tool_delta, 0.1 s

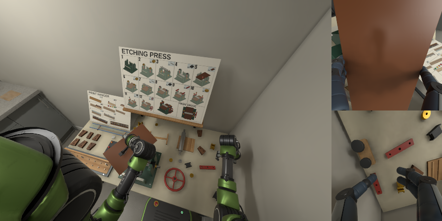R 388 848 275, -7 100 3, -90 -8 42, 43, tips 0 -30 145, 12 30 147, -12 30 146. L -205 699 307, -29 93 23, -67 -37 64, 126, tips 0 78 141, 12 -88 138, -12 -89 138. Base. Camera 1835, 0 77 64, 100 0 0

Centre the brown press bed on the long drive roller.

R500500500t500500500i500500500m500500500 L537493506502508470500t500479506i500515507m500515507 B500500500
